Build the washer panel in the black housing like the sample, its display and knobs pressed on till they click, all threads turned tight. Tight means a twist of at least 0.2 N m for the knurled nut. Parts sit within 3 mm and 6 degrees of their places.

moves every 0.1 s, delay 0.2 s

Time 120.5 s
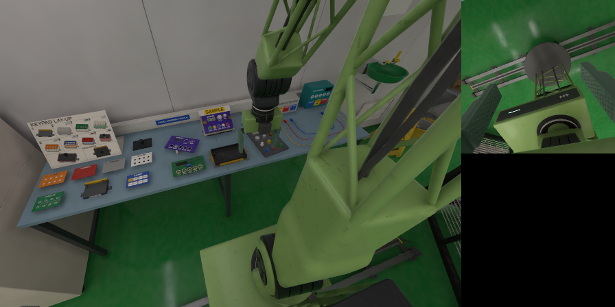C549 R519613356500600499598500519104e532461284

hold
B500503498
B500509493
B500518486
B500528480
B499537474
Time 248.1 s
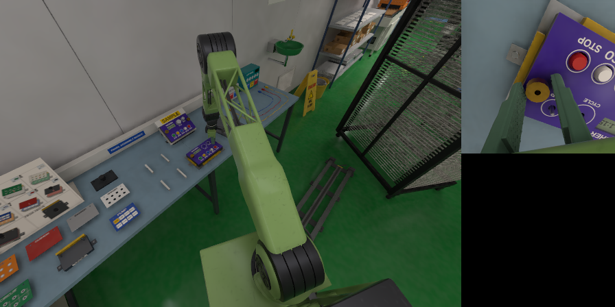C549 R466726473500600500505500400032e483560422

R500500500500460500500
R500500500500460500500
R500500500500460500500
R500500500500459500500
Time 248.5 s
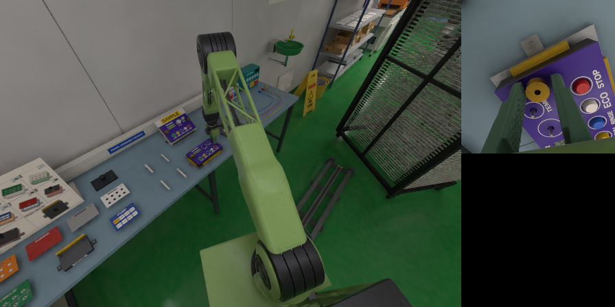C549 R466725473500600500562500422032e483560422

R500500500500459500500
R500500500500460500500
R500500500500460500500
R500500500500459500500
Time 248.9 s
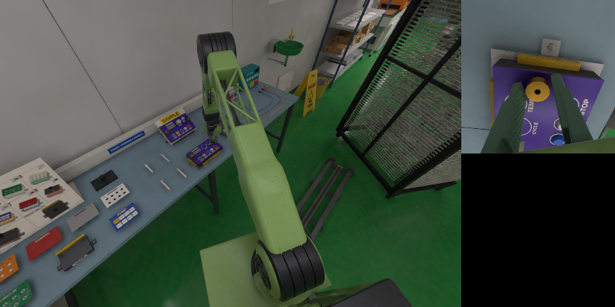C549 R466725473500600500596500473032e483560422

R500500500500459500500
R500501500500460500500
R500500500500460500500
R500500500500460500500
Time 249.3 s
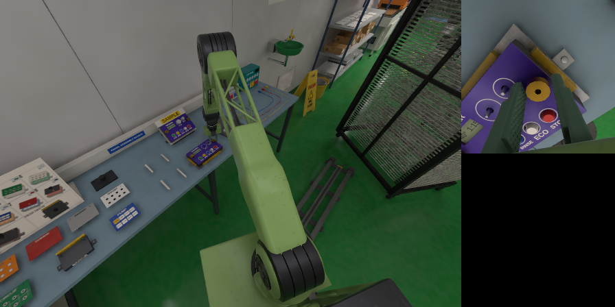C549 R466725473500600500594500535032e483560422

R500500500500460500500
R500500500500459500500
R500500500501459500500
R500500500501460500500
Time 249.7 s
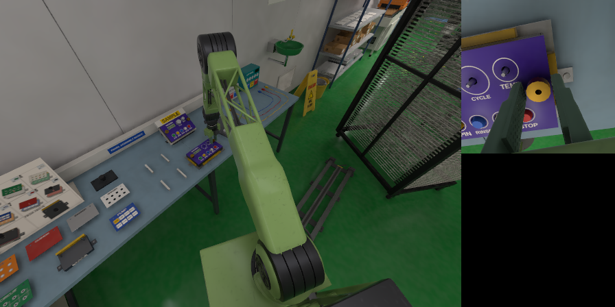C549 R466726473499600500549501587032e483560422

R500500500500460499500
R500500500500459499500
R500500500500459500500
R500500500500460500500
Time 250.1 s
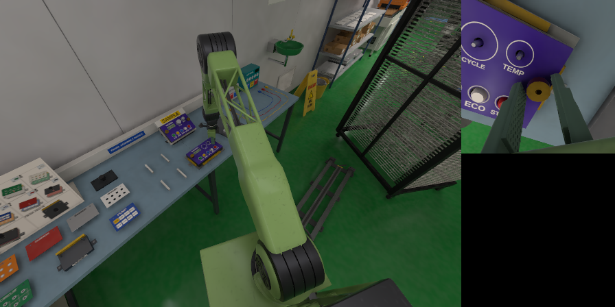C549 R466725473500600500497500600032e483560422

R500500500500460500500
R499500500500460500500
R500500500500460500500
R500500500500459500500
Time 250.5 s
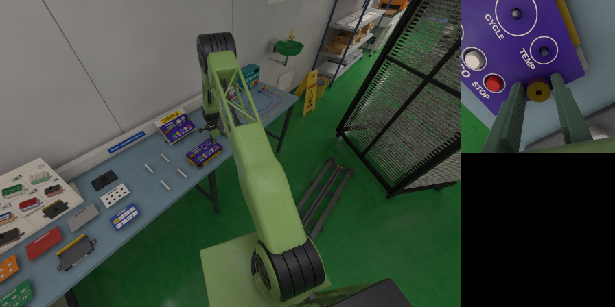C549 R466725473500600500439500579032e483560422

R500500500500459500500
R500500500500460500500
R500500500500460500500
R500500501500465500484
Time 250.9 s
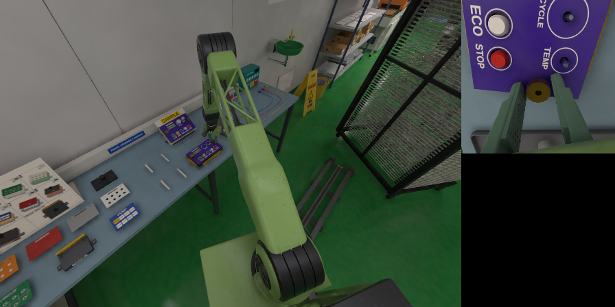C549 R465725473500600500404500528032e483560422

R500500501500494500500
R500500500500525500500
R500500500500538500500
R500500500500541500500
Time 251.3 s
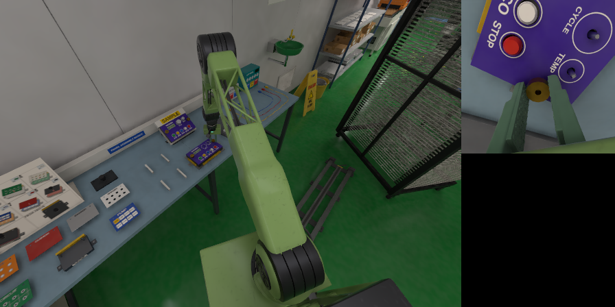C549 R465726473500600500400500503025e483560422

R500500500500541500500
R500500500500541500500
R500500500500541500500
R500500500500540500500
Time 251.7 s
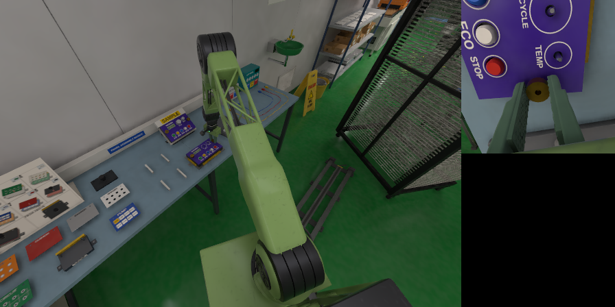C549 R465726473500600500421500561024e483560422

R500500500500540500500
R500500500500540500500
R500500500500541500500
R500500500500541500500
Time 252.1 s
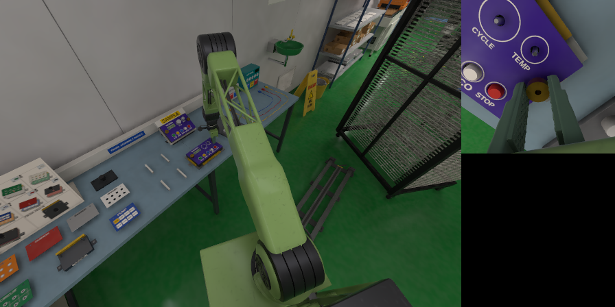C549 R465726473500600500478500598024e483560422

R500500500500540500500
R500500500500540500500
R500500500500541500500
R500500500500541500500
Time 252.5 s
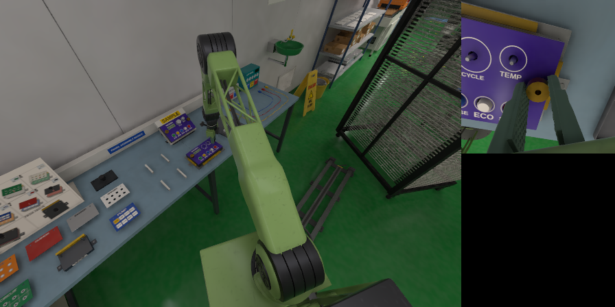C549 R465726473500600500532500595024e483560422

R500500500500540500500
R500500500500540500500
R500500500500540500500
R500500500500541500500
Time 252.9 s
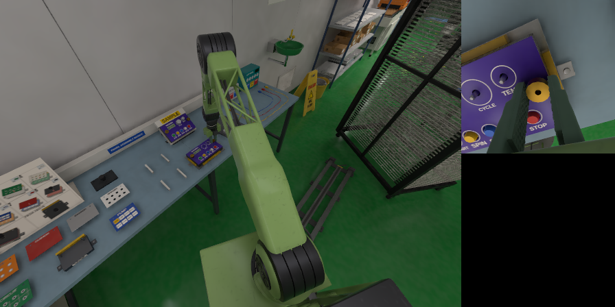C549 R465726473500600500586500551024e483560422

R500500500500541500500
R500500500500540500500
R500500500500540500500
R500500500500541500500
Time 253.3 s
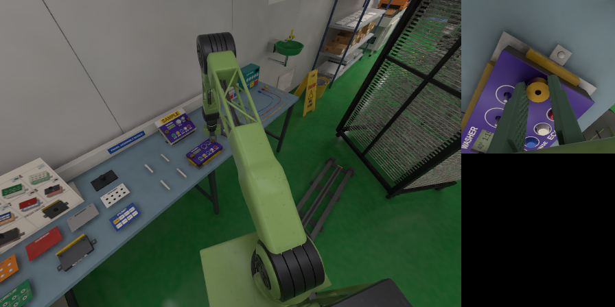C549 R465726473500600500600500499024e483560422

R500500500500541501500
R500500500500540501500
R500500500500540500500
R500500500500541500500
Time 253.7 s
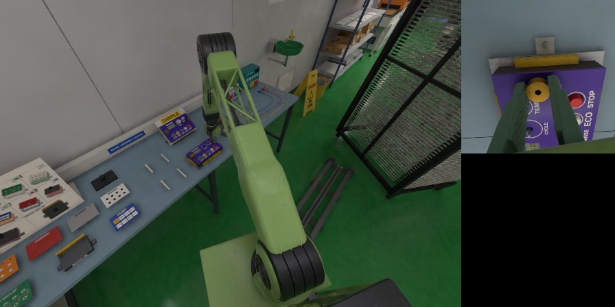C549 R465726473500600500576500435024e483560422

R500500500500541500500
R500500500500540500500
R500500500500540500500
R500500500500540500500
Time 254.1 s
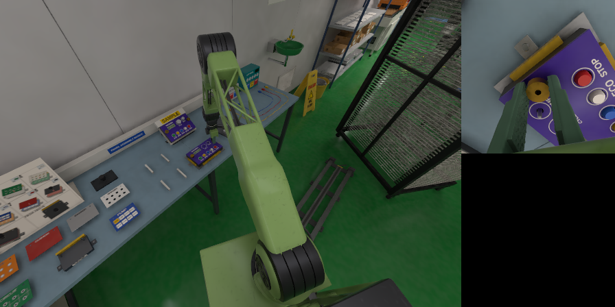C549 R466726473500600500523500403024e483560422

R500500500500541500500
R500500500500541500500
R500500500500540500500
R500500500500540500500
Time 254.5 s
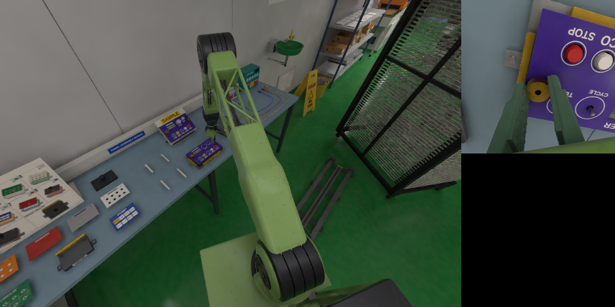C549 R466726473500600500469500405024e483560422

R500500500500541500500
R500500500500538500500
R500500500500523500500
hold
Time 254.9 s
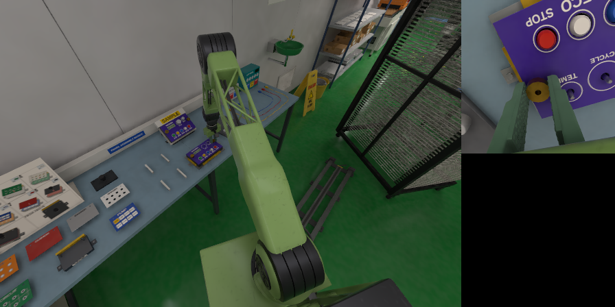C549 R466726473500600500420500441024e483560422

R500500500500501500500
hold
R500500500500497500510
R500500500500483500507
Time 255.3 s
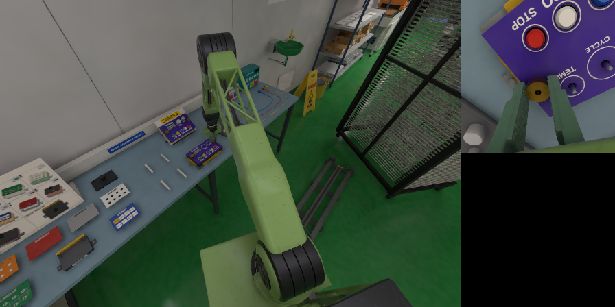C549 R466726473500600500412500452024e483560422

R500500500500467500500
R500500500500460500500
R500500500500460500500
R500500500500460500500
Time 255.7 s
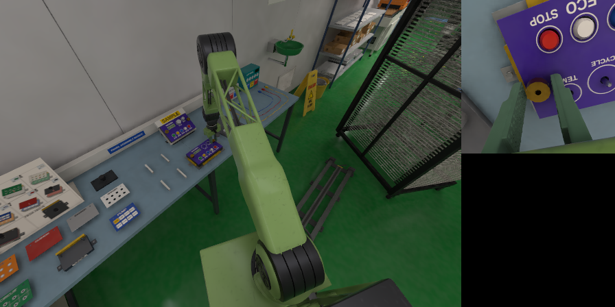C549 R466726473500600500434500425031e483560422

R500500500500460500500
R500500500500460500500
R500500500500459500500
R500500500500459500500
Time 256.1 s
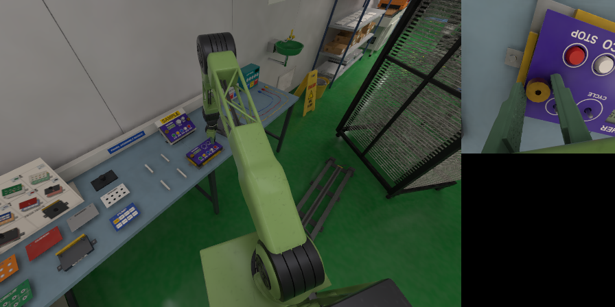C549 R466726473500600500489500401031e483560422

R500500500500460500500
R500500500500460500500
R500500500500460500500
R500500500500459500500
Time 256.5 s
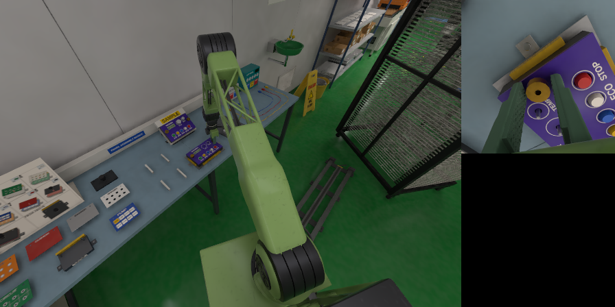C549 R466726473500600500550500413031e483560422

R500500500500459500500
R500500500500460500500
R500500500500460500500
R500500500500460500500
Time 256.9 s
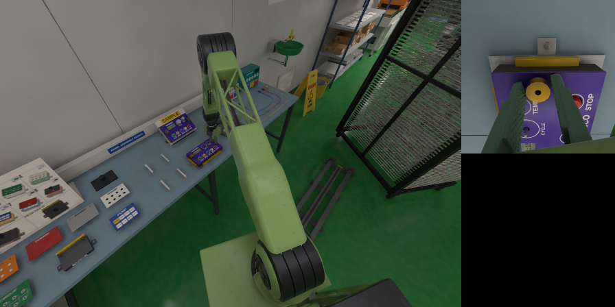C549 R466726473500600500591500459031e483560422

R500500500500460500500
R500500500500459500500
R500500500500459500500
R500500500500460500500
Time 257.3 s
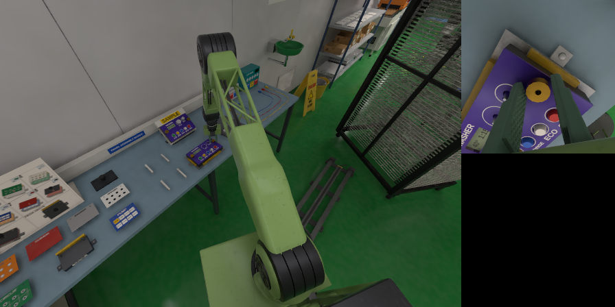C549 R466726473500600500598500520031e483560422

R500500500500460500500
R500500500500460500500
R500500500501460500500
R500500500501459500500
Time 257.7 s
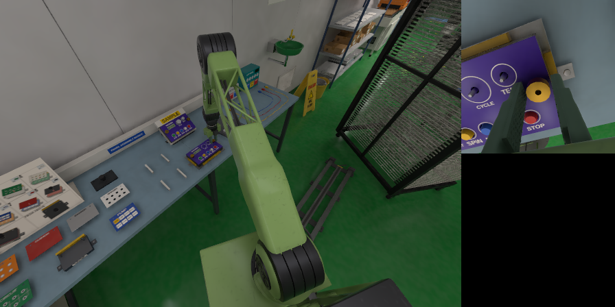C549 R466726473500600500568500573031e483560422

R500499500500459500500
R500500500500460500500
R500500500500460500500
R500500500500460499500
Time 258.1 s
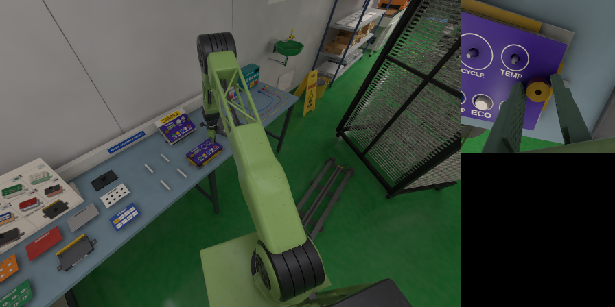C549 R465726473499600500512500599031e483560422

R500500500500459499500
R500500500500459500500
R500500500500460500500
R500500500500460500500
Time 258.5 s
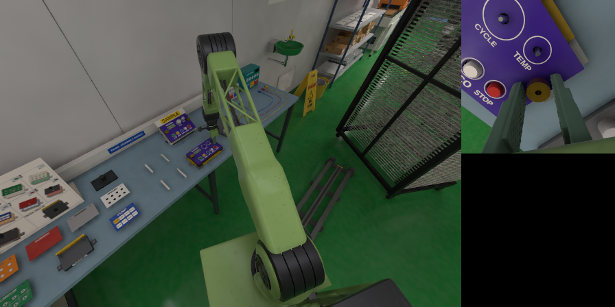C549 R466726473500600500451500587031e483560422

R499500500500460500500
R500500500500460500500
R500500500500459500500
R500500500500459500500
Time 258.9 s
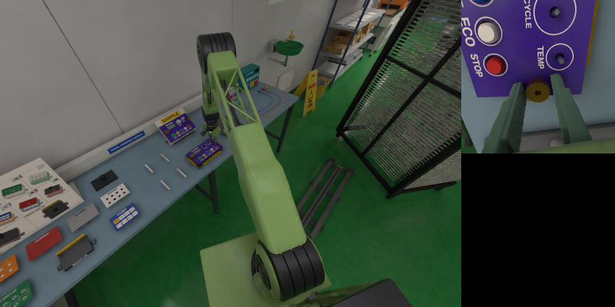C549 R465726473500600500410500543031e483560422

R500500500500466500485
R500500500500495500500
R500500500500525500500
R500500500500538500500
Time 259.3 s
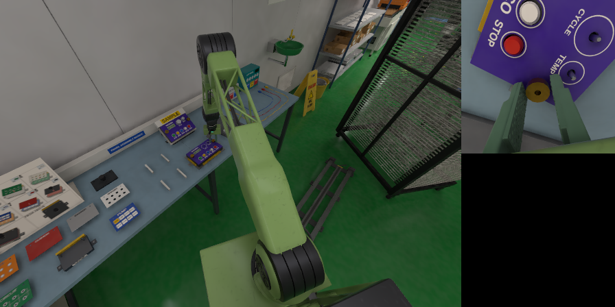C549 R465726473500600500400500493026e483560422

R500500500500541500500
R500500500500541500492
R500500500500540500500
R500500500500540500500
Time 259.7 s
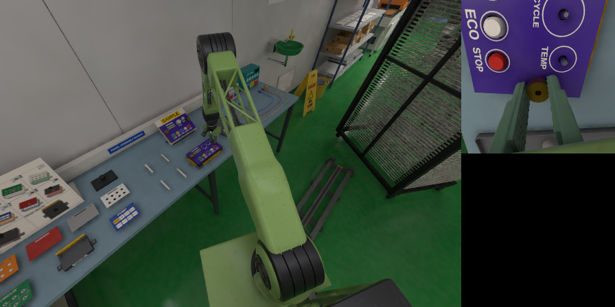C549 R465726473500600500412500548023e483560422

R500500500500541500500
R500500500500541500500
R500500500500540500500
R500500500500540500500
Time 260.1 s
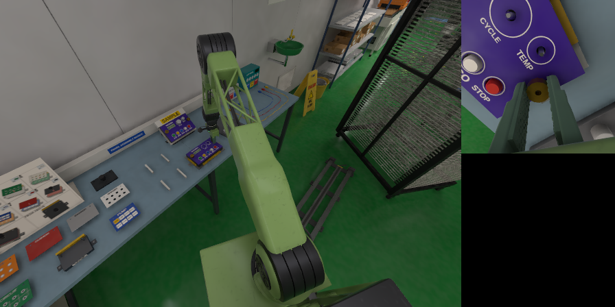C549 R465726473500600500457500590023e483560422

R500500500500541500500
R500500500500541500500
R501500500500540500500
R501500500500540500500
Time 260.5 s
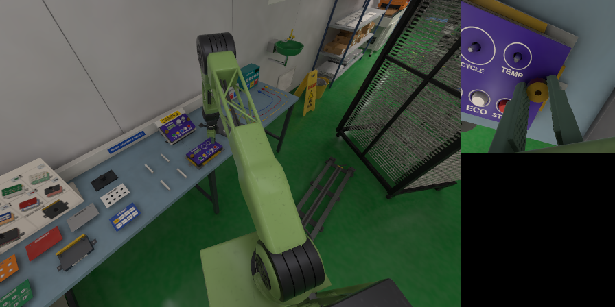C549 R465726473500600500518500598023e483560422

R500500500500540500500
R500500500500541500500
R500500500500541500500
R500500500500540500500
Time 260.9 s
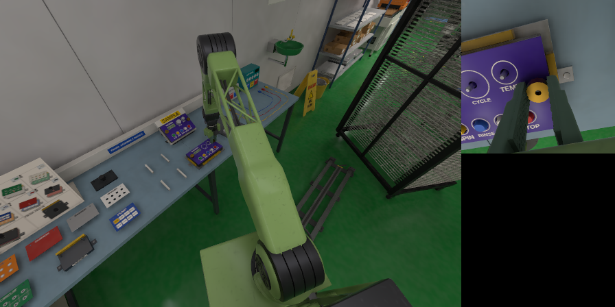C549 R465726473500600500572500570023e483560422

R500500500500540500500
R500500500500541500500
R500500500500541500500
R500500500500540500500
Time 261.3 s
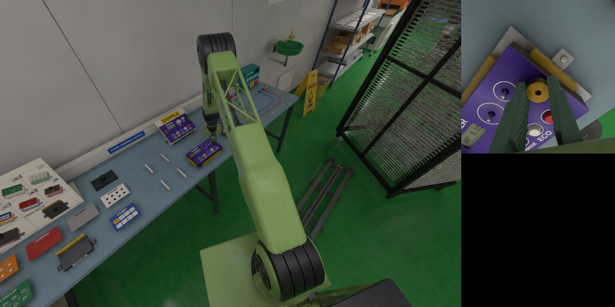C549 R466726473500600500600500506023e483560422

R500500500500540500500
R500500500500540500500
R500500500500541500500
R500500500500541500500
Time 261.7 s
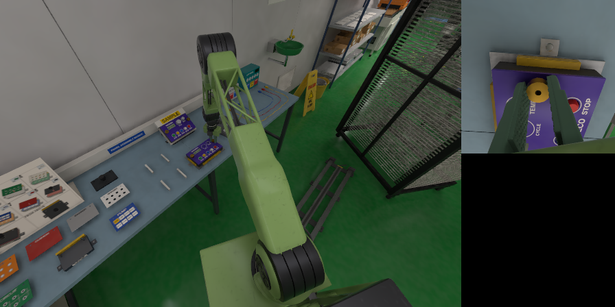C549 R466726473500600500589500454023e483560422

R499500500500540500500
R499500500500540500500
R500500500500541500500
R500500500500541500500
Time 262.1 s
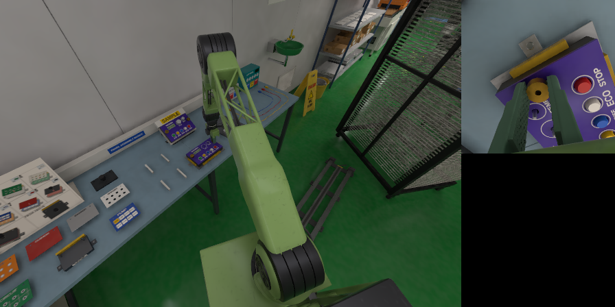C549 R465726473500600500545500411023e483560422

R500500500500540500500
R500500500500540500500
R500500500500541500500
R500500500500541500500
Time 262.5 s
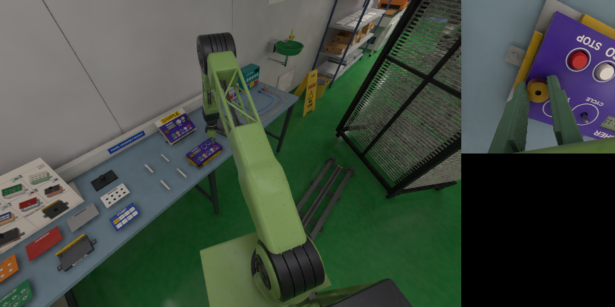C549 R466726473500600500484500401023e483560422

R500500500500540500500
R500500500500540500500
R500500500500538500500
R500500500500523500500
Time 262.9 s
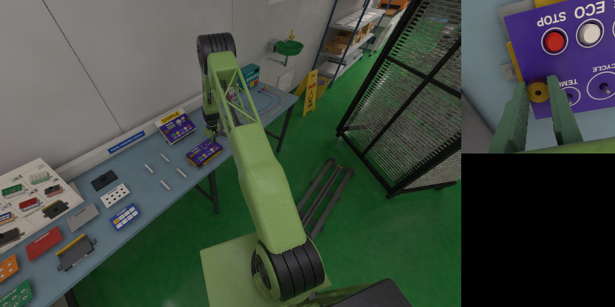C549 R466726473500600500430500429023e483560422

R500500500500508500500
hold
hold
R500500500500482500510
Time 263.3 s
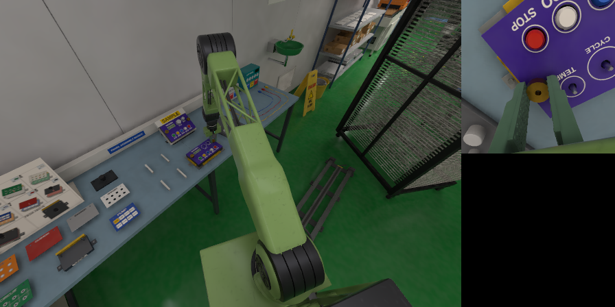C549 R465726473500600500412500452023e483560422

R500500500500465500509
R500500500500460500500
R500500500500459500500
R500500500500459500500
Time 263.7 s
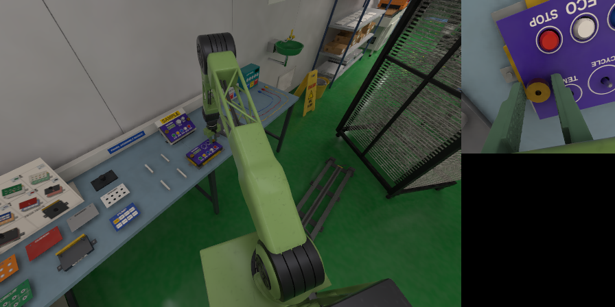C549 R465726473500600500439500421032e483560422

R500500500500460500500
R500500500500460500500
R500500500500459500500
R500500500500459500500
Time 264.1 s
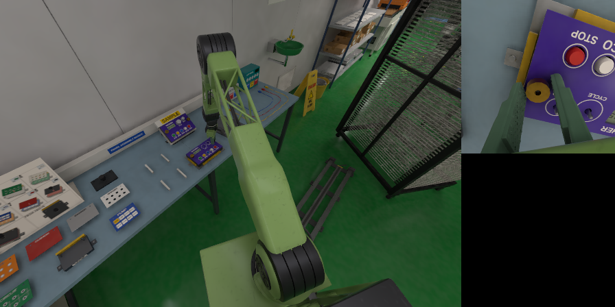C549 R465726473500600500490500401032e483560422

R500500500500460500500
R500500500500460500500
R500500500500460500500
R500500500500460500500
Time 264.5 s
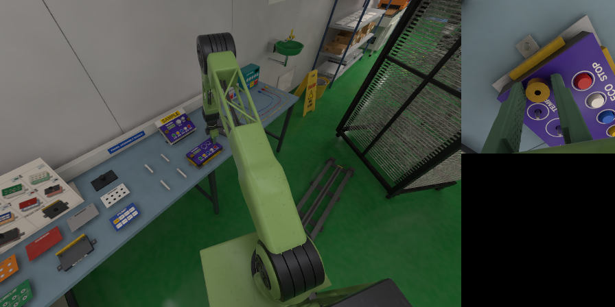C549 R465726473500600500550500413032e483560422

R500500500500459500500
R500500500500459500500
R500500500500460500500
R500500500500460500500
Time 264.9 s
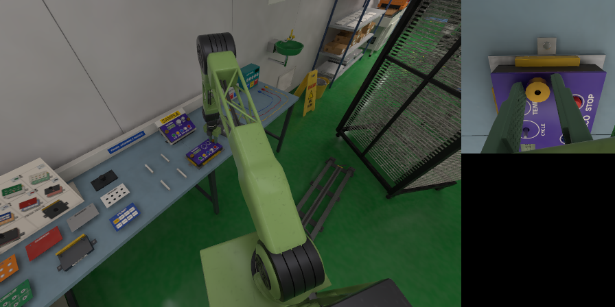C549 R465726473500600500591500459032e483560422

R500500500500459500500
R500500500500459500500
R500500500500460500500
R500500500500460500500
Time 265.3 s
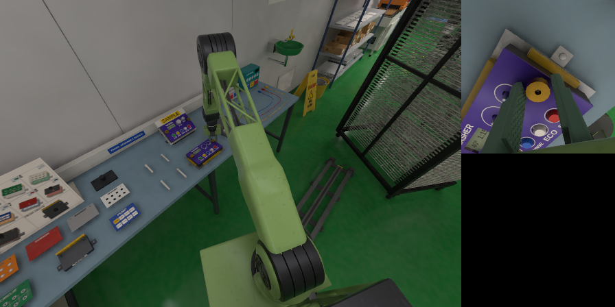C549 R465726473500600500596500528032e483560422

R500500500500460500500
R500500500500459500500
R500500500500459500500
R500500500501460500500
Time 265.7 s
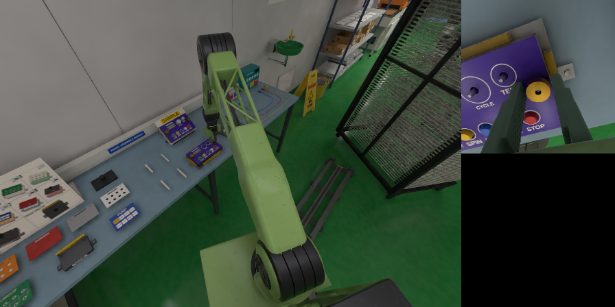C549 R465726473500600500568500574032e483560422

R500500500501460500500
R500499500500459500500
R500500500500459499500
R500500500500460499500
